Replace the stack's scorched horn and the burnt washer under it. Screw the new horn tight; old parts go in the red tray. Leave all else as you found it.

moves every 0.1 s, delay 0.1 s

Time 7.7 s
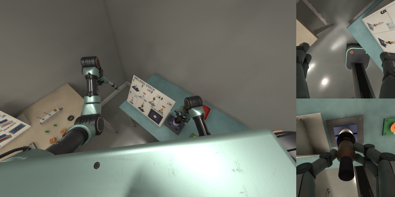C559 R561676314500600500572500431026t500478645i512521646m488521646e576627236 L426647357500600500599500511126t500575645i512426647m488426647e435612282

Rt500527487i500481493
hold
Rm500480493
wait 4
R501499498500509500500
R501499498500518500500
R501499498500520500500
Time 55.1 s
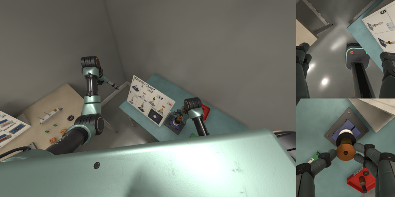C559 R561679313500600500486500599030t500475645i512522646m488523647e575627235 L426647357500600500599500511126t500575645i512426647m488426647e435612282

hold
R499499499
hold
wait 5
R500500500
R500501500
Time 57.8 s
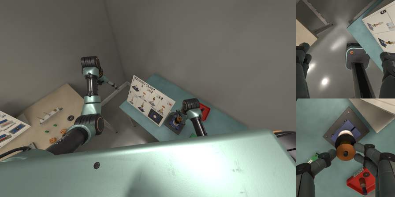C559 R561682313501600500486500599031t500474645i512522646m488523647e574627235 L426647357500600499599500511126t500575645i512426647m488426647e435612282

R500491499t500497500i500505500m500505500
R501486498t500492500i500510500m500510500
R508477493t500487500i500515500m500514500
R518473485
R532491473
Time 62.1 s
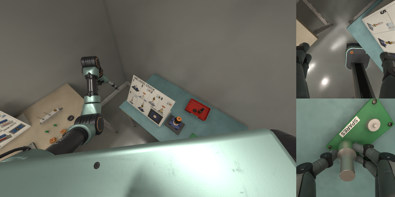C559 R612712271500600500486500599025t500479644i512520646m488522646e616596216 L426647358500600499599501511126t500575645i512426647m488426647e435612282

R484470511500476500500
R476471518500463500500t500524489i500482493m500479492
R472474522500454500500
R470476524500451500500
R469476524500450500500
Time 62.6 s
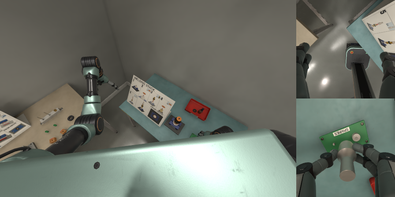C559 R603698278500600500438500578024t500479644i512520646m488521646e622591219 L426647358500600499599501511126t500575645i512426647m488426647e435612282

R470476523500450500500
R470476523500451500500
R469475524500450500500
R469475524500450500500
R470476524500451500500
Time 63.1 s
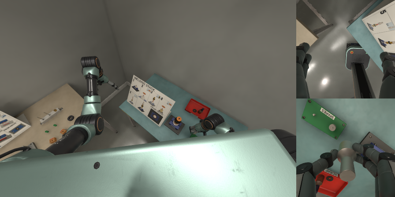C559 R586686292500600500400500495024t500479644i512520646m488521646e614602222 L426647357499600499599501511126t500575645i512426647m488426647e435612282

R470476525500450500500
R470476524500450500500
R469476524500449500500
R470477523500450500500
R472480521500454500500
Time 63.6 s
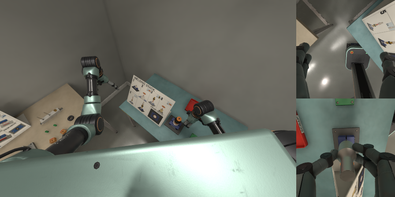C559 R570673306500600500445500416024t500479644i512520646m488521646e594620230 L426647357500600499599501511126t500575645i512426647m488426647e435612282

R480495515500467500500
R488510508500480500500
R495511503500490500500
hold
hold
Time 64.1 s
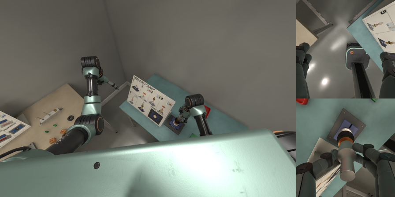C559 R561672313500600499495499400024t500479644i512520646m488521646e577627236 L427647357500600499599500511126t500575645i512426647m488426647e435612281

hold
R501501499
R501503500
R501505499
R500505499501500500500
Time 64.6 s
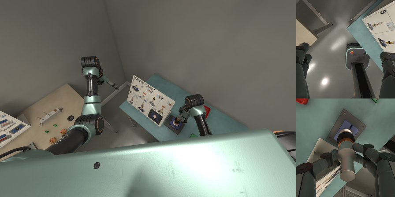C559 R562673314500600500496500400024t500479644i512520646m488521646e577627236 L426647357500600499599500511126t500575645i512426647m488426647e435612282

R500503498
hold
hold
hold
R501499499500506500500t500520492i500485495m500482494
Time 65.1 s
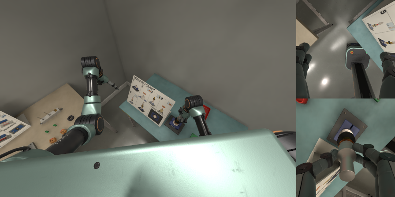C559 R562675314500600500496500400024t500479644i512520646m488521646e577627236 L426647357500600499599500511126t500575645i512426647m488426647e435612282

R500499498500515500500t500518494i500487496m500484495
R501499498500531500500t500516494i500488496m500485495
R501500498500546500500t500514495i500490497m500487496
R501500499500554500500t500514495
R501500499500556500500t500513496i500491497m500488496
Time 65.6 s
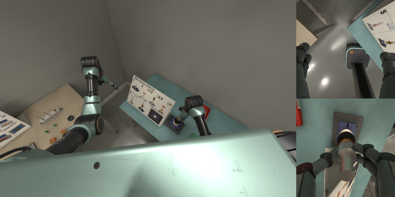C559 R562675313500600500445500417025t500479645i512520646m488522646e577627236 L426647357500600499599500511126t500575645i512426647m488426647e435612282

R501500499500556500500t500512496
R501500499500556500500i500491497
R501500499500556500500
R501500499500558500500
R501500499500558500500t500511496
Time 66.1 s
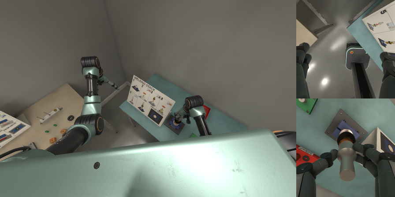C559 R562675313500600500400500507025t500479645i512521646m488522646e577627236 L427647357500600500599500511126t500575645i512426647m488426647e435612282

R501500499500559500500i500491497
R501500499501558500500
R501500500501558500500
R501500500500559500500
R501500500500558500500
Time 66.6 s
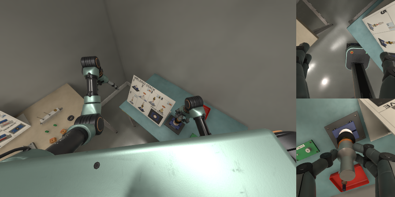C559 R562675313500600500461500592025t500479645i512520646m488522646e577627235 L427647357500600500599500511126t500575645i512426647m488426647e435612282

R502500500500558500500
R502500499500558500500
R502500499500559500500
R502500499500559500500
R502500499500559500500
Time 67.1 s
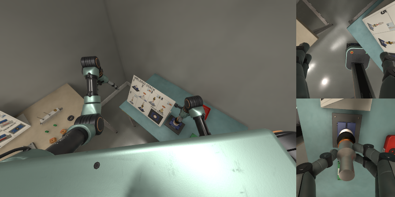C559 R561675313500600500564500577025t500478645i512520646m488521646e577627235 L427647357500600499599500511126t500575645i512426647m488426647e436612282

R502500499500558500500i500492498m500489497
R502500499500559500500
R502500499500559499500
R501500498500559499500
R501500498500557500500
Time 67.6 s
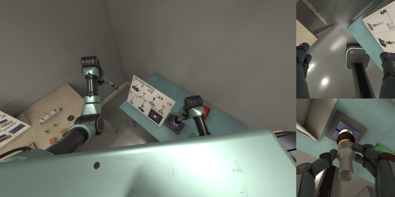C559 R561675313500600500598500478025t500478645i512519646m488521646e576627236 L427647357500600499599500511126t500575645i512426647m488426647e435612282

R501500499500555500500
R501500499500555500500
R501500499500543500500
R501500499500520500500
R501500499500505500500
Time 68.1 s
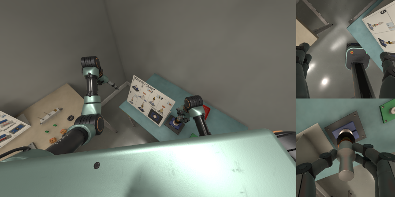C559 R562675314500600500543500410025t500478645i512519646m488521646e576627236 L426647357500600499599500511126t500575645i512426647m488426647e435612282

hold
hold
R500499499
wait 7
R500500499500496500500t500509498i500495499m500493498
R500500499500489500500t500503499i500499499m500498499
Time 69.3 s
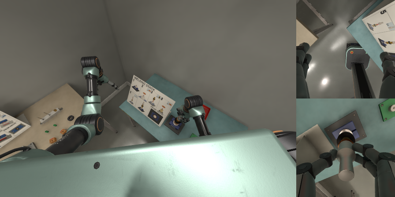C559 R561675314500600500543500410025t500478645i512520646m488521646e576627236 L426647357500600499599500511126t500575645i512426647m488426647e435612282

R500500499500472500500t500499500i500501500m500501500
R499500498500454500500t500498500i500502500m500502500
R499500498500446500500t500498500i500502500m500502500
R500500498500444500500
R500499498500444500500t500499500
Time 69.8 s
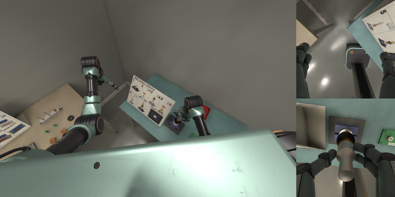C559 R561675313500600500592500460031t500475645i512522646m488523646e576627236 L426647357500600499599500511126t500575645i512426647m488426647e435612282

R500499498500444500500
R500499498500444500500
R500499499500444500500
R500499499500444500500i500502500m500501500
R500499499500444500500
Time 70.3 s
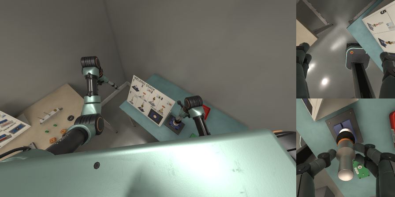C559 R561675313500600500580500561032t500474645i512523646m488524646e576627235 L426647357500600499599500511126t500575645i512426647m488426647e435612282

R500499498500445500500
R501499498500443500500
R501500499500443500500t500499500i500501500m500501500
R501500500500444500500
R501499500500444500500
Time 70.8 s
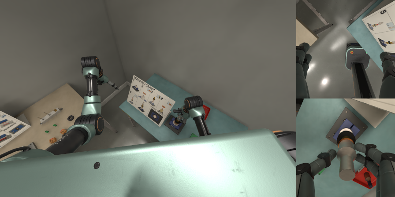C559 R562675313500600500488500599034t500474645i512525646m488525646e576627235 L426647357500600499599500511126t500575645i512426647m488426647e435612282

R500499499500443500500
R500499499500443500500
R500499499500445500500
R501499500500444500500
R501499500500444500500
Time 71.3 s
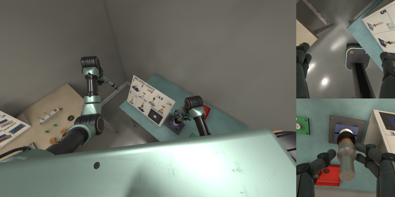C559 R562675313500600500408500538035t500473645i512525646m488525646e576627235 L426647357500600499599500511126t500575645i512426647m488426647e435612282

R500499500500444500500
R500499499500444500500
R500499499500443500500
R499499499500445500500
R499499500500444500500
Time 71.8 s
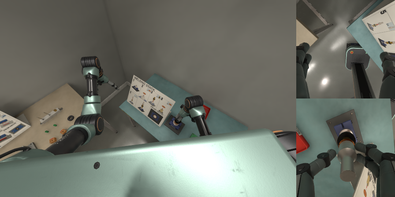C559 R562675313500600500422500438035t500473645i512525646m488525646e577627236 L426647357500600499599500511126t500575645i512426647m488426647e435612282

R499500500501445500500
R500500499501445500500
R500499498500460500500
R500499499500482500500
hold
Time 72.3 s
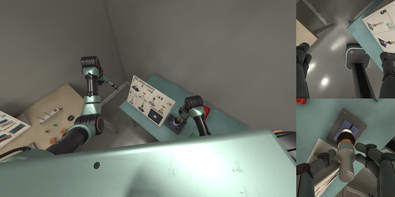C559 R562675313500600500497500400035t500473645i512525646m488525646e577627236 L426647357500600499599500511126t500575645i512426647m488426647e435612282

hold
R500499499500502500500t500501500i500499500m500499500
R500499498500505499500t500504500i500496500m500496500
R500499498500511499500
R499499499500519500500t500504500i500496500m500496500
